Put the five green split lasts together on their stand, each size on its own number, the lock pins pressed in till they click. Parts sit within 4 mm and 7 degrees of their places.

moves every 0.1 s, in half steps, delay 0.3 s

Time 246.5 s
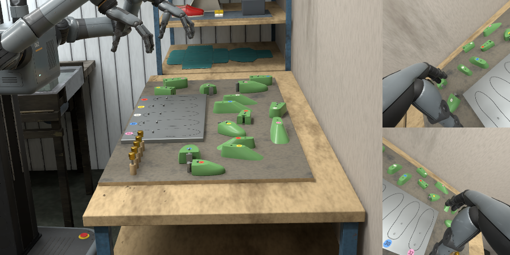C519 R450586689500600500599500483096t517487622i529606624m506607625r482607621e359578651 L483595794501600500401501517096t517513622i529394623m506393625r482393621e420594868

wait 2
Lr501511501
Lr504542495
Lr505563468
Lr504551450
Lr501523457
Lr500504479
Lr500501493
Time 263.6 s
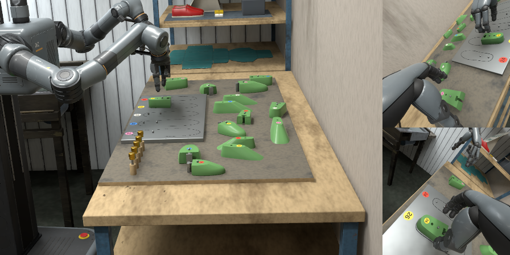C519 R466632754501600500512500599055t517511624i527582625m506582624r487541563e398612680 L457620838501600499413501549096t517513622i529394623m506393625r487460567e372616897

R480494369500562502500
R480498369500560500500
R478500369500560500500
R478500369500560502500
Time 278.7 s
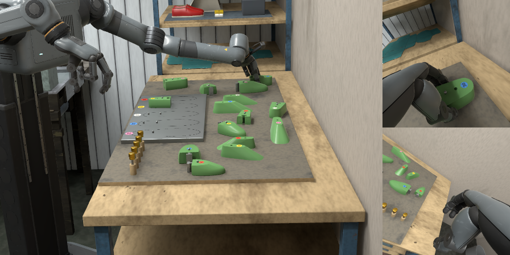C519 R433591589501600499598499479055t517510624i527582625m506582624r487541566e323565605 L568655835535594498496500400047t517485623i526423625m506420624r487460564e460601799

L494438475500514500500
L486434449500528500500r500499497
L478446422500542500500e447512555
L469466398500556500500e441514554
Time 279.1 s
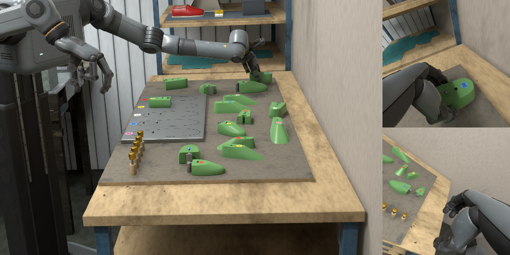C519 R433591589500600499598499479055t517510624i527582625m506582624r487540566e323565605 L568649833535594497493500400047t517485623i526423625m506420624r487460560e458601801

L463486385500564502500r500499499e440514545
L458498382498568502500e444512538
L456500382498570502500e448506534
L451500383498570500500e455500531
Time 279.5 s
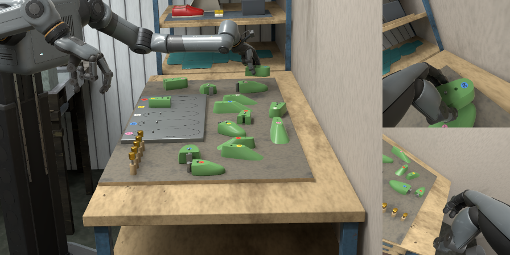C519 R433591589501600499598499479055t517510624i527582625m506582624r487541566e323565605 L562639815532594487460500408047t517485623i526423625m506421624r487459557e448603812

L449500387498570500500e461496528
L444500390498570502500e469490528
L440500392500570502500e476484525
L437500395498570500500e482478524
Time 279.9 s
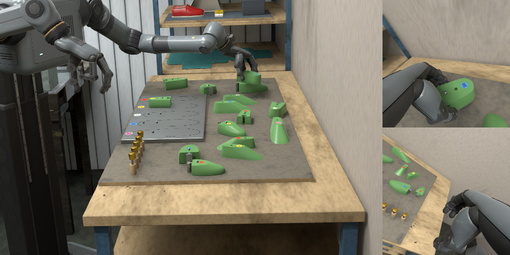C519 R433591589500600499598499479055t517510624i527582625m506582624r487540566e323565605 L551639790522594473421500439047t517485623i526423625m506421624r487458557e437604819

L435500397498570500500e490474523
L428500400498570502500
L426500404498568502500
L422500405498568500500
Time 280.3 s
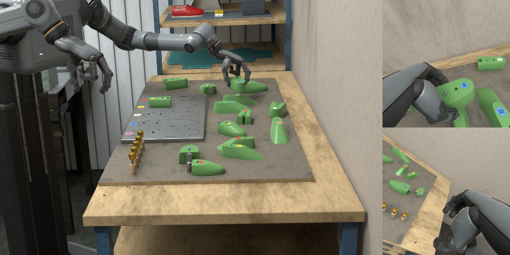C519 R433591588501600499598499479055t517510624i527582625m506582624r487541566e323565605 L538639767506594466401500485047t517485623i526423625m506421624r487458557e432601825

L419500409498570500500
L415498410498570502500
L412498414498570502500
L406500417500570502500
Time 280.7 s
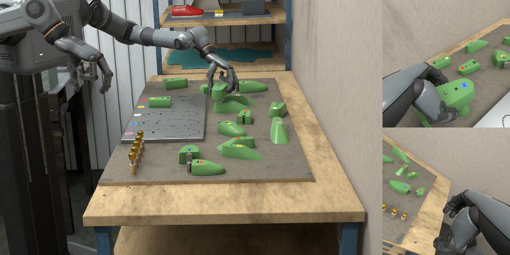C519 R433591589501600499598499479055t517510624i527582625m506582624r487541566e323565605 L518639744487594469409501541047t517485623i526423625m506421624r487458557e433595828

L401498418498570500500
L399498422498568500500
L396498425498568502500
L396502429498566502500
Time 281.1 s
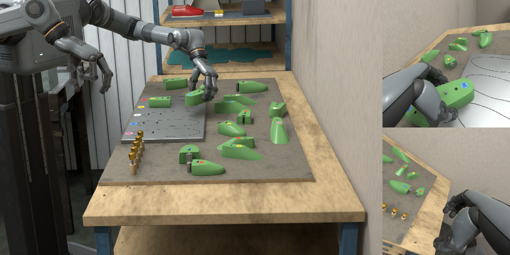C519 R433591589501600499598499479055t517510624i527582625m506582624r487541566e323565605 L501639729474594478435500576047t517485623i526423625m506421624r487458557e437592827

L399506436498562502500
L413518448500552502500
L435528462500538500500
L461524478498524500500
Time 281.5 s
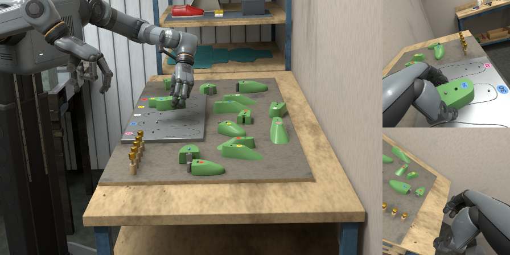C519 R433591589501600499598499479055t517510624i527582625m506582624r487541566e323565605 L478640714467594492479501598047t517485623i526423625m506421624r487458557e445594821

L481516489498512502500
L494506497
L498502500
hold
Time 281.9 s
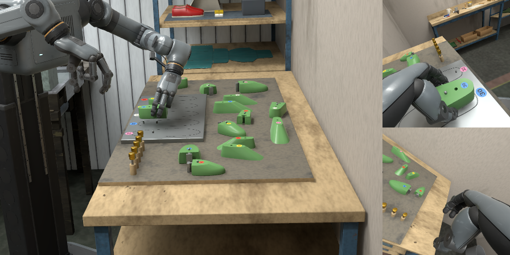C519 R433591588501600499598499479055t517510624i527582625m506582624r487541566e323565605 L465645707466594501505501600047t517485623i526423625m506421624r487458557e449600813

hold
L500502500
L500506500502500502500
L498510500501502504500
L498512500501502506500
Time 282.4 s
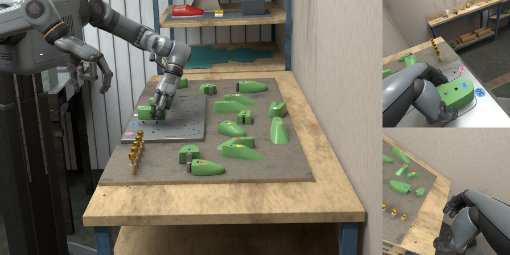C519 R433591588501600499598499479055t517510624i527582625m506582624r487541566e323565605 L465645707466594501505501600047t517485623i526423625m506421624r487458557e449600813

L500510500
L502506500
L500504502
hold
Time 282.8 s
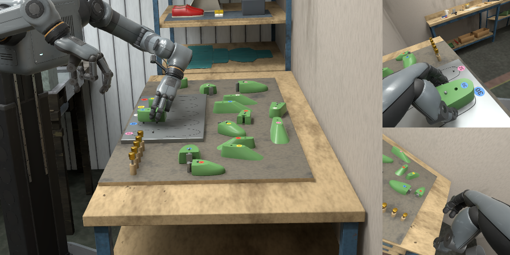C519 R433591588501600499598499479055t517510624i527582625m506582624r487541566e323565605 L465648707463593502506501600047t517485623i526423625m506421624r487458557e449601812

L498502502
L498502500
L498506500
L500506498
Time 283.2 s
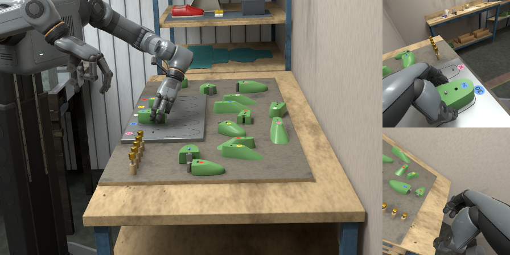C519 R433591589501600499598499479055t517510624i527582625m506582624r487540566e323565605 L465649707463593502506500600047t517485623i526423625m506421624r487458557e449601812

L500508500
L500506500
hold
hold
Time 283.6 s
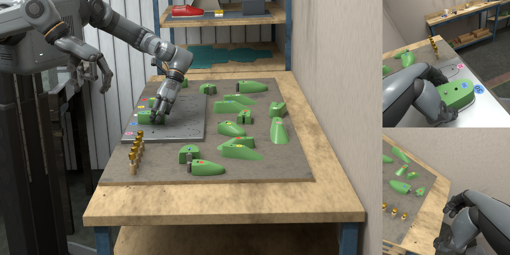C519 R433591589501600499598499479055t517510624i527582625m506582624r487541566e323565605 L465650707463593502506500600047t517485623i526423625m506421624r487458557e449602812

Lt501490499i500505499m500504499
Lt500501500i500501500m500501500
L500500500i500499500m500499500
L500498500t500501500i500498500m500498500
L500492500t500501500i500498500m500498500
L500482500t500499500i500499500m500499500
L500462498t500505500i501493500m500494500r500501502
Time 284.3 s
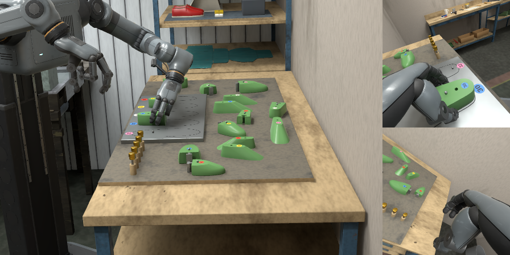C519 R433591588501600499598499479055t517510624i527582625m506582624r487540566e323565605 L465650707463593502506501600050t517487624i526422625m506420624r487458557e449602812

L501444496500498498500t500510500i501488500m500489500r500501505
L505448483501490496500t500511500i501488500m500490500r500502506
L514462464501478494500r500501506
L524482437501460492500r500500505
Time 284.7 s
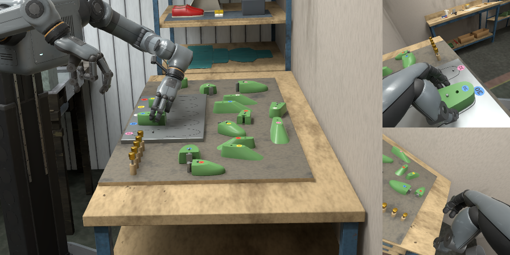C519 R433591589501600499598499479055t517510624i527582625m506582624r487541566e323565605 L465646707463593502506501600054t517488624i527419625m506417624r487458557e450600812

L534496412502444488500
L539500393504434484500r500500502e514552425
L542500383507428483500e512564397
L543500377507424483500e512564368
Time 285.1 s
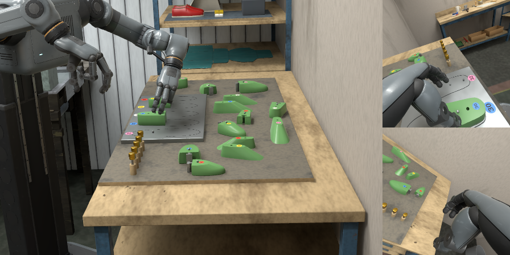C519 R433591589501600499598499479055t517510624i527582625m506582624r487541566e323565605 L469638697468595495484499599075t517499624i528408625m506407624r487460565e453602807

L544500375509422483500
L544500375512422486500
L544500373514424488500
L544504373516426488500
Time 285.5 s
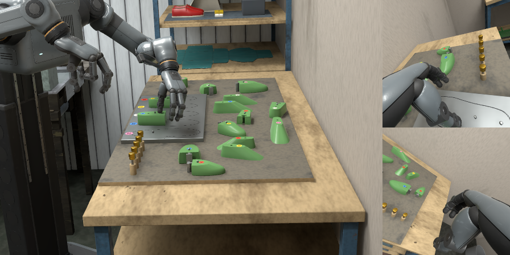C519 R433591589501600499598499479055t517510624i527582625m506582624r487540566e323565605 L477638675481597488442499581076t517499624i528407625m506407624r487460567e456612789

L539510381516430490500e492446319
L530520399513440494500e487430346
L526528425511452496500e475436377
L517526458507470497500
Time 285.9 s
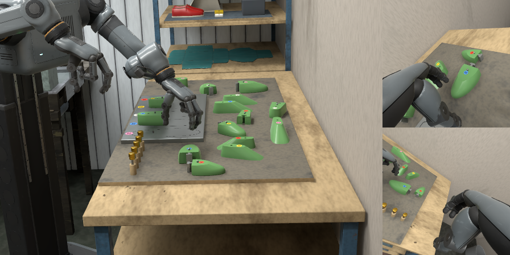C519 R433591588501600499598499479055t517510624i527582625m506582624r487541566e323565605 L488638645496600493405499532076t517499624i528407625m506407624r487460567e456609742

L507518483502486498500
L503510496
hold
hold
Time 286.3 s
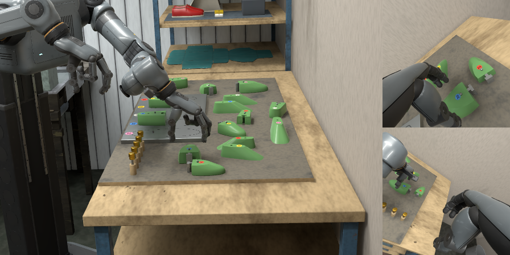C519 R433591588501600499598499479055t517510624i527582625m506582624r487540566e322565605 L492643632500600499400500503076t517499624i528407625m506407624r487460567e452600723

hold
hold
L500500500
L500506500
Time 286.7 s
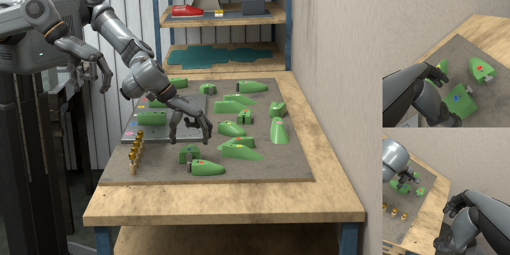C519 R433591589501600499598499479055t517510624i527582625m506582624r487540566e323565605 L493644631500600499400500502076t517499624i528407625m506407624r487460567e451600723

L498514500
L498524500502500498500
L498532502
L498534502t500495500i500504500m500505500
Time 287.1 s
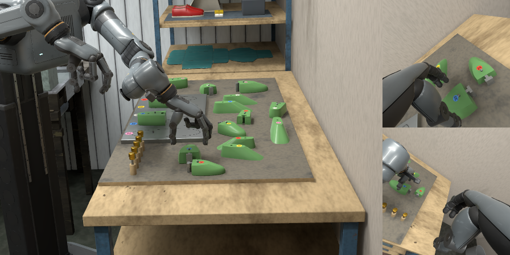C519 R433591589501600499598499479055t517510624i527582625m506582624r487540566e323565605 L493644631500600499400500502076t517499624i528407625m506407624r487460567e451600723

L500530500
L500522500t500495500i500504500m500505500
L500516500t500495500i500504500m500505500
L500510502t500495500i500504500m500505500
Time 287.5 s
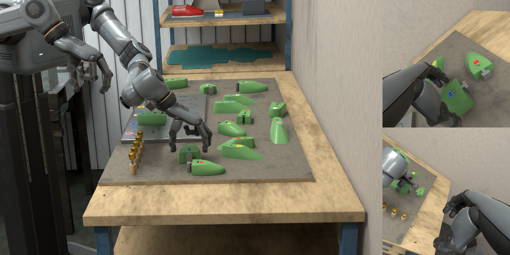C519 R433591588501600499598499479055t517510624i527582625m506582624r487541566e323565605 L492651631501600500400501502071t517497624i528410625m506410624r487460567e449602722

Lt500495500i500504500m500505500
Lt500501500i500499500m500505500
Lt500494500i500502500m500502500r500500499
Lt501486499i500506500m500505499r500500497
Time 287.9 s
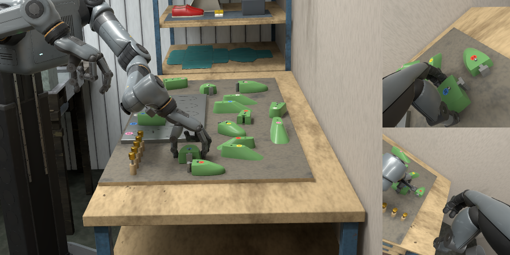C519 R433591588501600499598499479055t517510624i527582625m506582624r487541566e323565605 L492654631501600500400501502061t517492624i527414625m506416625r487460567e448602722

Lt501479498i499509499m500507498
Lt501481498m500508498r500500497
Lt501480498i499510499m500510498r500500497
Lr500500497
Lr500500497
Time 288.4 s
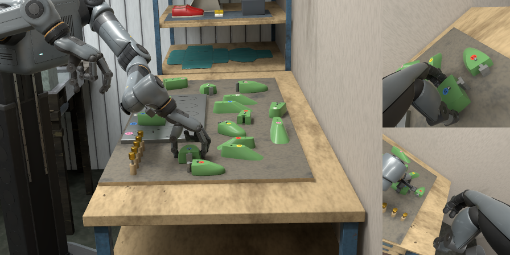C519 R433591588501600499598499479055t517510624i527582625m506582624r487541566e323565605 L492654631501600500400501502058t517490623i527415625m506417624r487460564e448602722

Li499510500r500500497
hold
Lr500499498
L498500500
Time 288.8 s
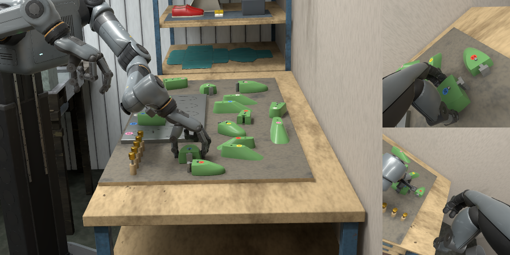C519 R433591588501600499598499479055t517510624i527582625m506582624r487541566e323565605 L492654631501600500400501502057t516490623i527415624m506417624r487460560e448602722

hold
Lt502480498r500499499
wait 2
L499492508500504500500
L499480518500512500500
L498454542500526500500
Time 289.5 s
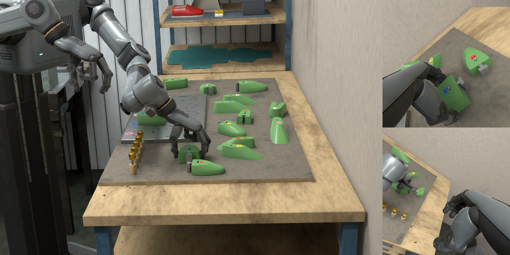C519 R433591588501600499598499479055t517510624i527582625m506582624r487540566e323565605 L492654631501600500400501502057t516490623i527415625m506417624r487458557e448602722

L492432568500540502500
L487426597500556502500e542538634
L486432619500572500500e532534659
R500498502 L484456631500578500500e524516674
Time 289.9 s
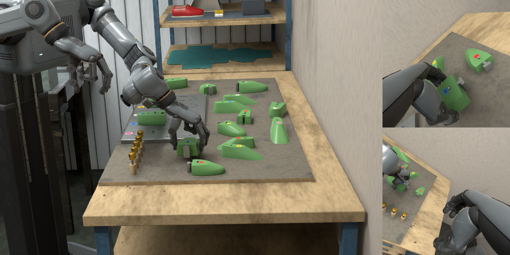C519 R433591588501600500598499479055t517510624i527582625m506582624r487540566e323565605 L491648637501600500401501516057t517490624i527415625m506417624r487458557e453605730

L482478633500580500500e515494680
L480494632500582500500e503472679
L480498632500584500500
L480498630502582502500
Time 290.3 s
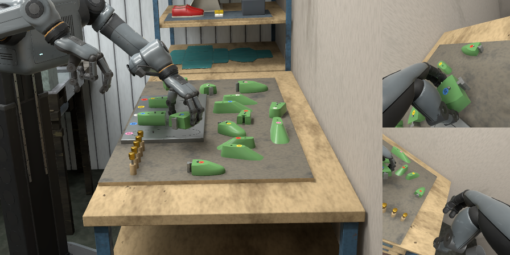C519 R433591588501600500598499479055t517510624i527582625m506582624r487540566e323565605 L488637663501600499422501563057t517490624i527415625m506417624r487458557e460612762

R498500500 L481500625502578502500
L484504605500566502500
L487510581500552502500
L494512552500534502500
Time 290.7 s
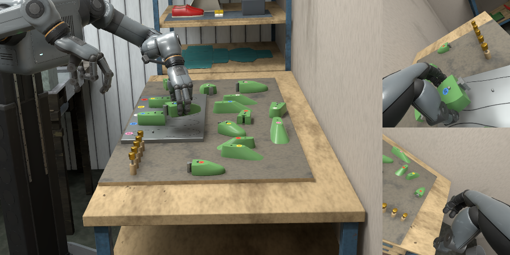C519 R433591589501600499598499479055t517510624i527582625m506582624r487541566e323565605 L484637691501600499471501596057t517490624i527415625m506417624r487458557e459602799

L498510526500516502500
L501506508500506502500
L501502504
hold
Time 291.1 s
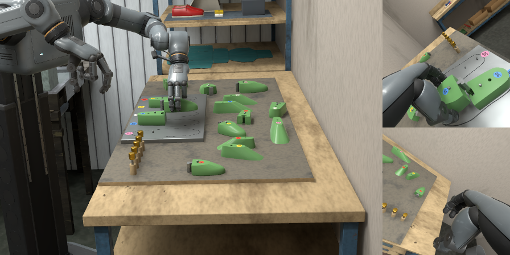C519 R433591588501600499598499479055t517510624i527582625m506582624r487541566e323565605 L482639706500600498504502600057t517490624i527415625m506417624r487458557e455588815

hold
L500500500
L500504500
L500508500502500500500
L500512500
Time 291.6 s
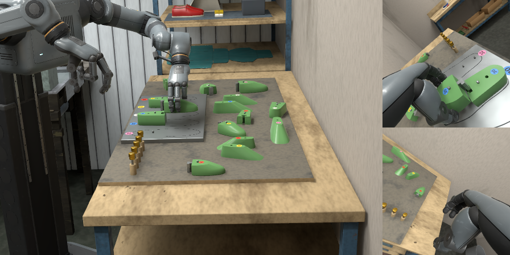C519 R433591588501600499598499479055t517510624i527582625m506582624r487541566e323565605 L482640707500600498506502600057t517490624i527415625m506417624r487458557e455587815

L502508500
L500506500
hold
L500502502
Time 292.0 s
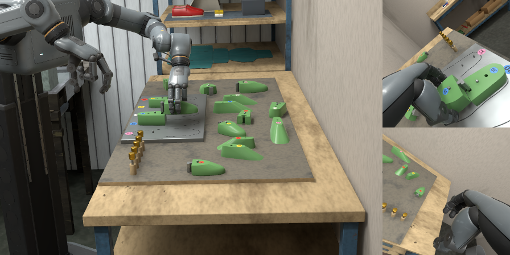C519 R433591588501600499598499479055t517510624i527582625m506582624r487541566e323565605 L482642707499600499506501600057t517490624i527415625m506417624r487458557e455588815

L500502500t503480498r500499499
L498502500
L498504500
L498508500
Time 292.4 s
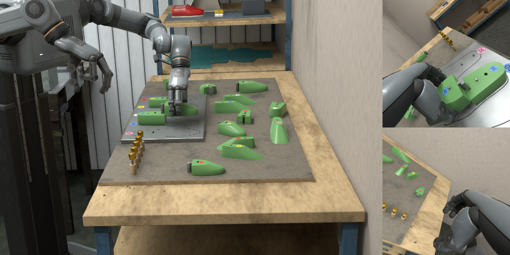C519 R433591588501600499598499479055t517510624i527582625m506582624r487541566e323565605 L483643707499600499506501600057t517490624i527415625m506417624r487458557e455589815

L500518500
L500524500
L500528500
L500526500
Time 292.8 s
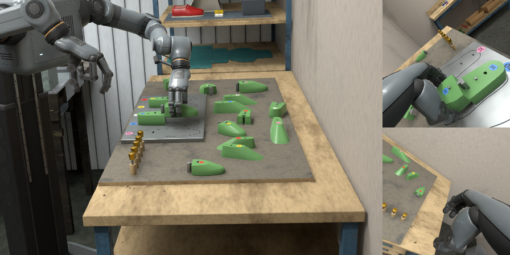C519 R433591588501600499598499479055t517510624i527582625m506582624r487541566e323565605 L482645707500600499506501600057t517490624i527415625m506417624r486457556e455590815

L498518500
L498510500
L500504500
L500502502
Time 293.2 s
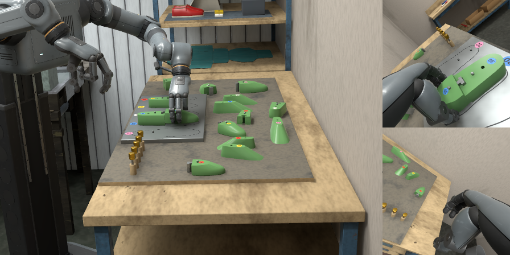C519 R433591588501600499598499479055t517510624i527582625m506582624r487541566e323565605 L483651707499600499506501600057t517490624i527415625m506417624r486457556e454592814

hold
hold
Lt501490500i500505500m500505500
Lt500499500i500500501m500501500
